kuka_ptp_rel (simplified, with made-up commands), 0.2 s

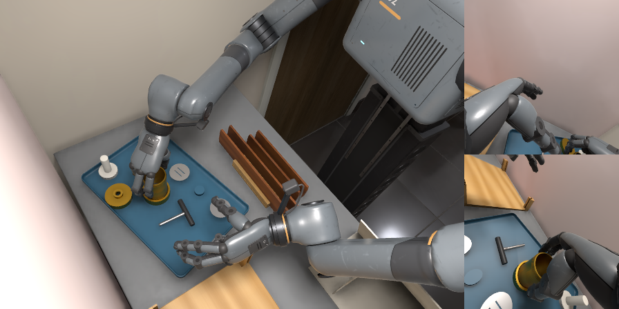R joints 23 25 -31 92 34 -62 -2, 609 -112 82, -1 -2 -100, 79 61 -2, 67, tips 16 4 123, 27 88 125, 6 89 124, -13 41 62. L joints 90 55 -139 106 -39 -56 -127, 585 85 198, 47 -80 -37, -86 -51 1, 96, tips 17 13 122, 29 -106 123, 6 -107 125, -13 -40 67. Torso joints 748. Base. Camera 723 312 832, -35 -45 -82, -87 47 12

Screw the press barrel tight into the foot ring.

R: PTP_REL {A1 6.69, A2 3.47, A3 -1.14, A4 -6.31, A5 21.35, A6 -2.78, A7 -26.34}
R: GRIP(66.8)
R: SET_thumb({thumb_x 0.3, thumb_y 1.0, thumb_z 0.1})
R: SET_middle({middle_x 0.0, middle_y -1.2, middle_z 0.1})
R: SET_ring({ring_x 0.1, ring_y 0.0, ring_z 1.6})
L: PTP_REL {A1 0.02, A2 0.04, A3 -0.02, A4 0.08, A5 -0.02, A6 -0.05, A7 -0.03}
